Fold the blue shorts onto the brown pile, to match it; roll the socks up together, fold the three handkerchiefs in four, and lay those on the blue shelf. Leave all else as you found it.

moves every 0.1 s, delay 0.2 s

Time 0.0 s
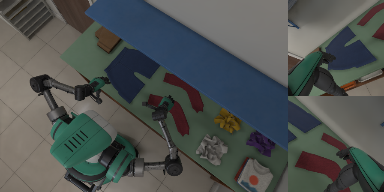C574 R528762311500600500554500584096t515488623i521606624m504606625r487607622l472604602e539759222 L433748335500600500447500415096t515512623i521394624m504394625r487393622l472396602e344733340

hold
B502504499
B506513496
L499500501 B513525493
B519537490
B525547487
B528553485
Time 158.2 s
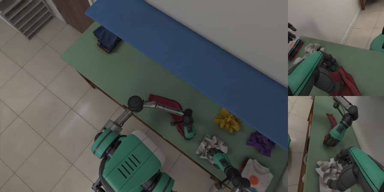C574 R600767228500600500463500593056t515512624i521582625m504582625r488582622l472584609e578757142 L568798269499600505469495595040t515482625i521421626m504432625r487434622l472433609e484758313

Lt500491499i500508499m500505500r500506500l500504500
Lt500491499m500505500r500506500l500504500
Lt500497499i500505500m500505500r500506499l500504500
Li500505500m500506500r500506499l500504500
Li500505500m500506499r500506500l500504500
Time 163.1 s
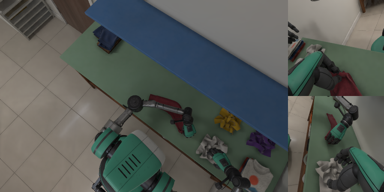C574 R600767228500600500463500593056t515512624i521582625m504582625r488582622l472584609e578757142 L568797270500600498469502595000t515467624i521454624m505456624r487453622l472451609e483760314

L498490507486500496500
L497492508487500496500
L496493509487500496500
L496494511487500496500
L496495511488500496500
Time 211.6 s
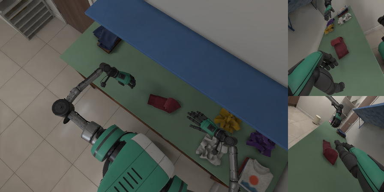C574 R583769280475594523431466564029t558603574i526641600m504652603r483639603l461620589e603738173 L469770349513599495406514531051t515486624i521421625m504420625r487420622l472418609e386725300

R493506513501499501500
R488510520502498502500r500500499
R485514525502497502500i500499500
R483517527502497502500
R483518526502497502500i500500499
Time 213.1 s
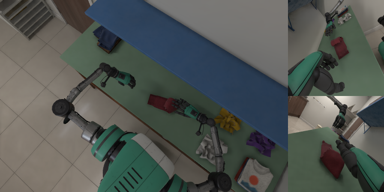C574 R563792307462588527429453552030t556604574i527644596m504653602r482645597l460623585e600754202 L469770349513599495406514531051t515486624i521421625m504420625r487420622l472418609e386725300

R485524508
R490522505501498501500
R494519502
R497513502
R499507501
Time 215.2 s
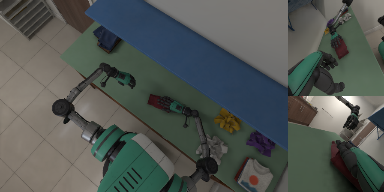C574 R541808318453585523423448538030t556604574i527644596m504653602r482645597l460623585e589765219 L469770349513599495406514531051t515486624i521421625m504420625r487420622l472418609e386725300

R484499504500497500500
R484499505500497500500
R485499505500497500500
R486499504500497500500
R488499503500497500500
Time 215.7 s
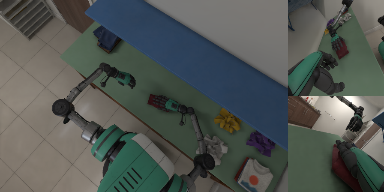C574 R532808320452585520421448533030t556604574i527644596m504653602r482645597l460623585e585765226 L469770349513599495406514531051t515486624i521421625m504420625r487420622l472418609e386725300

R491499502
R494499502
hold
hold
hold
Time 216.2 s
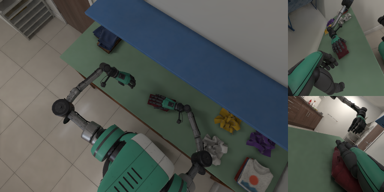C574 R527808322451585518420448530030t556604574i527644596m504653602r482645597l460623585e583765228 L469770349513599495406514531051t515486624i521421625m504420625r487420622l472418609e386725300

R500489499
R500479499e508488499
R502470498500501499500 Le500504501
R505468495500502499500
R509471488499506498500
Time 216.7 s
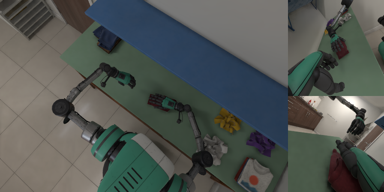C574 R527804322451585518420448530030t556604574i527644596m504653602r482645597l460623585e584763228 L469770349513599495406514531051t515486624i521421625m504420625r487420622l472418609e386725300

R513476481498510498500
R518481472498512497500
R522484465498512497500e528481454
R525485460498511497500e525479449
R527486457498511497500e520479445
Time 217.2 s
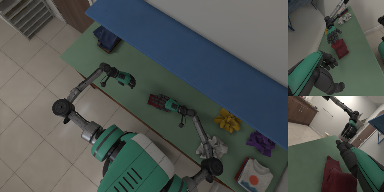C574 R532791314457588522423452541030t556604574i527644596m504653602r482645597l460623585e595755216 L469770349514599495406514531051t515486624i521421625m504420625r487420622l472418609e386726300

R527487456498511497500e515480443
R525489456498512497500e509480443
R523489458497512497500e504479445
R521488461496512497500
R520489462495512497500
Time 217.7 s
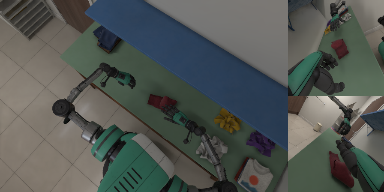C574 R546784293468591528431458558030t556604574i527644596m504653602r482645597l460623585e604745188 L469770349513599495406514531051t515486624i521421625m504420625r487420622l472418609e386726300

R519489463495512496500
R518489463495512496500
R518490463495512497500
R516491465495511497500
R514493469496510497500
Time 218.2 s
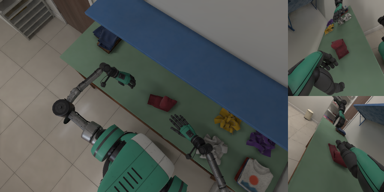C574 R556778273480594527444466575030t556604574i527644596m504653602r482645597l460623585e600735162 L469770349514599495406514531051t515486624i521421625m504420625r487420622l472418609e386726300

R510495477497507498500
R507496484497505499500
R504498492
hold
hold
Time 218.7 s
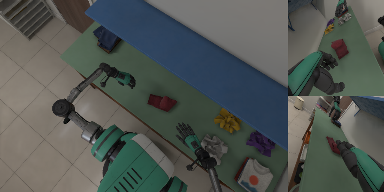C574 R562775258488596524455473585030t556604574i527644596m504653602r482645597l460623585e591730144 L469770349514599495406514531051t515486624i521421625m504420625r487420622l472418609e386726300

hold
Ri500499501
Rt511492504i499495506m500498502r500500501
Rt523467520i497489512m500487511r501494506l501499501
Rt514438538i496474521m500476518r503483515l503496505
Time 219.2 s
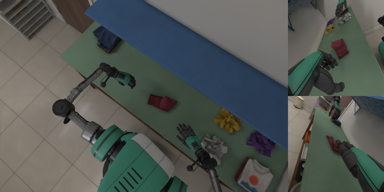C574 R563775257488597523456474586030t556604574i527643597m504653602r482645597l460623585e590730144 L469770349513599495406514531051t515486624i521421625m504420625r487420622l472418609e386726300

Rt479415545i496473520m500464519r504477518l507490511
Rt441415530m500468512r504477515l509487512
Rt446445512i498486507m500479505r502483509l508487511
Rt468471498r501486506
Rt488490497r501491503l502496503
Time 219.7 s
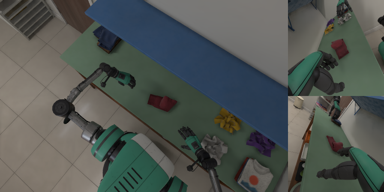C574 R563775258488597523456474586093t536505626i522613621m504612625r487619618l469611597e590730144 L469770349513599495406514531051t515486624i521421625m504420625r487420622l472418609e386726300

L501500499t500503500i500497500m500497500r500497500l500498500
Rr500498500l501499501 L508500498501500501500
L517500495501501501500t500502500r500498500l500498500
L529500492501502501500
L537500489501503502500
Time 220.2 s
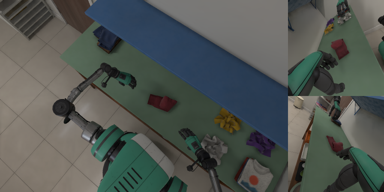C574 R563775257488597523456474586096t515488623i521606624m504607625r488607622l472605602e590730144 L471770349513599496406513531055t515488624i521418625m504418625r487417622l472416609e386726300

L540501488501504502500
L541501488501504502500
L540502487501504502500
L540502486501503502500
L539502486501503501500
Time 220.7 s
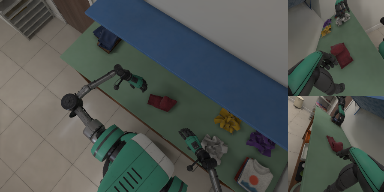C574 R563775258488597523456474586096t515488623i521606624m504607625r487607621l472604602e590730144 L492771342508600497408509537056t515489624i521418625m504418625r487417622l472415609e397733312

L539502486501504501500
L539503485501504502500
L539504485501503502500
L540504484502503502500
L542504483502503503500e538506516
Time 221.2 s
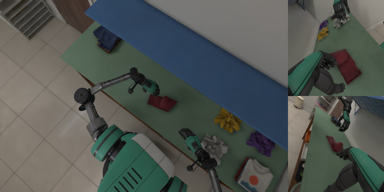C574 R563775258488597523456474586096t515488623i521606624m504607625r487607621l472604602e590730144 L512773335504600497410505543056t515489624i521418625m504418625r487417622l472415609e412740322

L543505481502503503500e541504514
L542508482502503503500e542504512
L538510482503503503500
L533514484503503504500
L525520488
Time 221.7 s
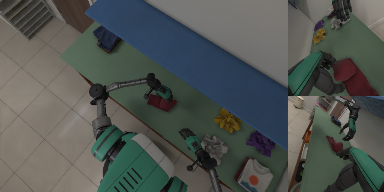C574 R563775257488597523456474586096t515488623i521606624m504607625r487607621l472604602e590730144 L533777325497600501412497548056t515489624i521418625m504418625r487417622l472415609e433743328

L517528491501501501500
L507533495
L502530498
L499525499
L500517500
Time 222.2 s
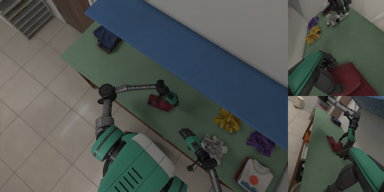C574 R563775258488597523456474586096t515488623i521606624m504607625r487607621l472604602e590730144 L541789321494600503413494550056t515489624i521418625m504418625r487417622l472415609e441747328

L500509500
hold
hold
hold
hold
L500501500
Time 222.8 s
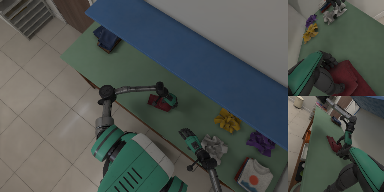C574 R563775257488597523456474586096t515488623i521606624m504607625r487607621l472604602e590730144 L541795321495600503413494549056t515488624i521418625m504418625r487417622l472415609e441750328

L500502500
hold
Lm499500500
L500501500
L500502500
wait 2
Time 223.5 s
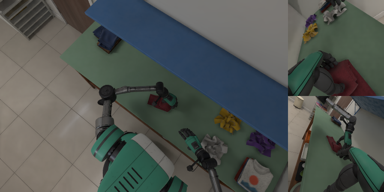C574 R563775257488596523456474586096t515488623i521606624m504607625r487607621l472604602e590730144 L541796321495600503413494549056t515489624i521418625m503418625r487417622l472415609e441751328

L499502500m501500500
hold
Lt500501500
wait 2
Lt500499500i500501500m500501501r500501500l500502500
Lt500495500i500505500m500505500r500505500l500506500
L500502500
Lt500495500i500505500m500505500r500505500l500505500
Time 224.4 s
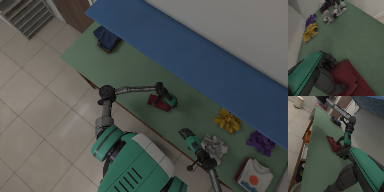C574 R563775257488596523456474586096t515488623i521606624m504607625r487607621l472604602e590730144 L541796322495600503413494549054t515488624i521419625m504419626r487419622l472418609e441751327

Lt500495500i500505500m500505500r500505500l500506500
Li500505500m500505500r500505500
L500502500i500505500m500505500r500505500l500505500
Lt500495500i500506500m500505500r500505500l500505500
Li500506500m500505500r500505500l501505500
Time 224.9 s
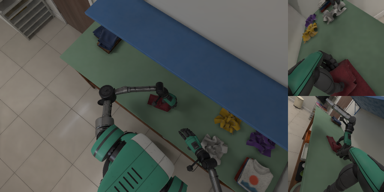C574 R563775257488596523456474586096t515488623i521606624m504607625r487607621l472604602e590730144 L541796322495600503413494549044t515485624i521427626m504427625r487427622l472426609e441751327

Lt500494500i500506500m500505500r500505500l501505500
L500502500t500494500i500506500m500505500r500505500l500505500
Lt500493500i500507500m500505500r500505500l500505500
Lt500498500i500507500m500506500r500506500l500505500
Li500508499m500506499r500506500l500505500
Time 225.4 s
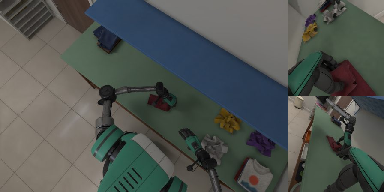C574 R563775257488596523456474586096t515488623i521606624m504607625r487607621l472604602e590730144 L541796322495600503413494549036t515484625i521433626m504432626r487434622l472434609e441751327

Li500509499m500506499r500506500l500505500
L499503500i500508499m500506499r500506500l500505500
Li500507499m500505500r500506499l500505500
L499502500i500507499m500504500r500507499l500505500
Li500507499m500505500r500506500l500505500
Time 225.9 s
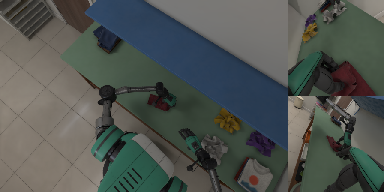C574 R563775257488596523456474586096t515488623i521606624m504607625r487607621l472604602e590730144 L541796321495600503413494549029t515485625i521442626m504440625r487442622l472442609e441751327

Li500507499m500505500r500506500l500505500
Li500507498m500505500r501506500l500505500
L499503500i500507498m500505500r501506499
Lm500506499
Li500501500m500506500
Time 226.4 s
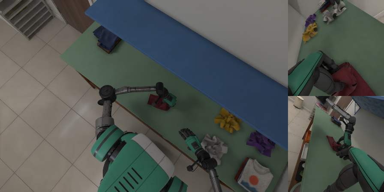C574 R563775257488596523456474586096t515488623i521606624m504607625r487607621l472604602e590730144 L541796321495600503413494549024t515486625i521448626m504446626r487450623l472450609e441751327

L499502501t500487499i499502499m500501499
Lt502470494i499512495m501505497
L499503501t504456486i498520491m501510494
Lt505452480i497525488m501513493
Lt505456481m501513494
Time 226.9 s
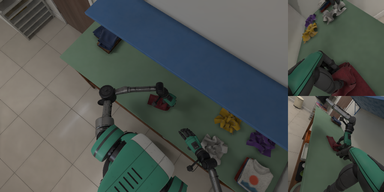C574 R563775257488596523456474586096t515488623i521606624m504607625r487607621l472604602e590730144 L541796321495600503413494549014t515478624i522449625m504449625r488452622l472451609e441751327

R500500500 L499502500i497525487
Lt505456480m499514493
Li497525487m499514493
Lt505455480
hold
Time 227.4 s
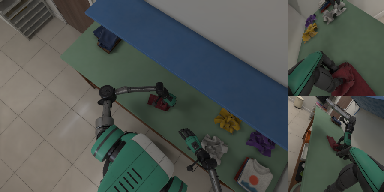C574 R563775257488596523456474586096t515488623i521606624m504607625r487607621l472604602e590730144 L541796321495600503413494549009t515474624i521450625m505451626r487452622l472451609e441751327

Lt506454479
hold
hold
hold
hold
L500502500
hold
hold
L499503501
hold
hold
L499502500
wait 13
L499499501498500497500
L499494501496499494500
L498489501494498491500
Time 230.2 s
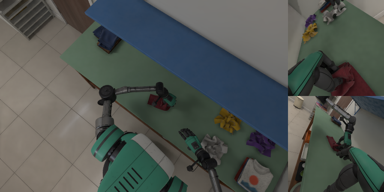C574 R563775257488596523456474586096t515488623i521606624m504607625r487607621l472604602e590730144 L541796321495600503413494550008t515474624i521450625m503451626r487452622l472451609e441751327

L497486501493498488500
L497485501493497486500
L497487501493497486500
L496488501493497487500
L495490502493498487500
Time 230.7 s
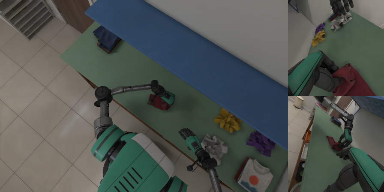C574 R563775257488596523456474586096t515488623i521606624m504607625r487607621l472604602e590730144 L541791321512599494413514547008t515473624i521450626m503451626r487451622l472451609e433752326

L493492502493497486500
L491495503493497486500
L490498503493497486500
L489502504493496486500
L487505505494496486500
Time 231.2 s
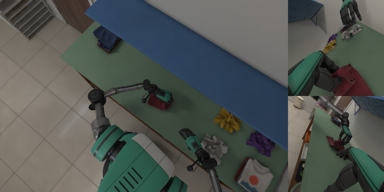C574 R563775257488596523456474586096t515488623i521606624m504607625r487607621l472604602e590730144 L539786322536592483417540540007t515472624i521449626m503450627r487451623l472451609e422755322

L484508505494496487500
L483509505495496487500e480506485
L483509506495496488500
L485509506496496490500
L487510504497497492500m503515491e491516484
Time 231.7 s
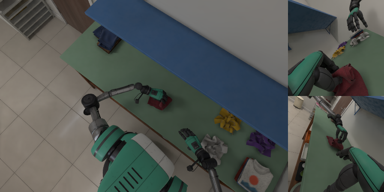C574 R563775257488596523456474586096t515488623i521606624m504607625r487607621l472604602e590730144 L532788324558578477427562529007t515472624i521449626m503450627r487451623l472451609e411759315

L490508503498498494500e494517486
L492506502498499496500e497513489
L496503501
L499500500500500499500
hold
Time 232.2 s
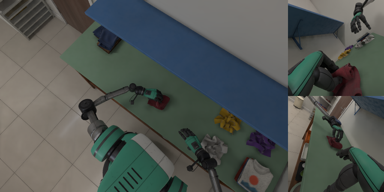C574 R563775257488597523456474586096t515488623i521606624m504607625r487607621l472604602e590730144 L527791327569569476435573522007t515471624i521449626m503450627r487450623l472451609e406765308

hold
L500500500t505457480r500502499
Lt504466487i498516493m502507494r500497499l499495501
Lt501488497i500497499m501490500r500487500l499488501
Lt500504500i499485500m501486499r500485499l500482500
Lt500507501i497483499m500486499r501489499
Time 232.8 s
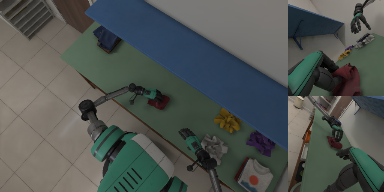C574 R563775257488597523456474586096t515488623i521606624m504607625r487607621l472604602e590730144 L526791327569568476435573522008t515470624i524447626m504447627r487447623l471448610e406766308

Lt500509500i497486497m500488497r501490498l501493499
Lt500506500i498492498m500494498r501494499l501494499
Lt500502500i500499500m500499500r500497500
Lt500499500i501502501
Lt500491499i501500500m499500500r500502500l500500501
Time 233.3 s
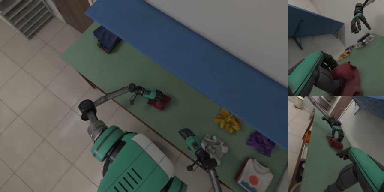C574 R563775257488597523456474586096t515488623i521606624m504607625r487607621l472604602e590730144 L526791327569568476436573522034t515477624i520428624m504429625r488430621l472431609e406766308

Lt501482496i500505499m500503499r500503500l500502500
Lt501480495i500507499m500504499
Lt501487497i500506499l500502500
Lt500497500i500502500r500502500l500502500
Lt500502501r500503500l500503500
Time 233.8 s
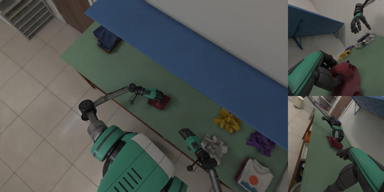C574 R563775257488597523456474586096t515488623i521606624m504607625r487607621l472604602e590730144 L526792327569568476436573522016t516463621i521432624m504432625r488432622l472430609e406766308

Lt500503501i500500501r500503500l500503500
L498500500500500502500t500504501i500499500m500499500r500501500l500500501
L496499501501501505500t499512502i500493501m500493501r500493501l500493501
L493497502503502509500t499520502i500488500m500487501r500488500l501488500
L491496504505502513500t499521501i500488500m500487500r500488500l501487499
L489495504506502516500t500514500i500492500r500489499l500489499
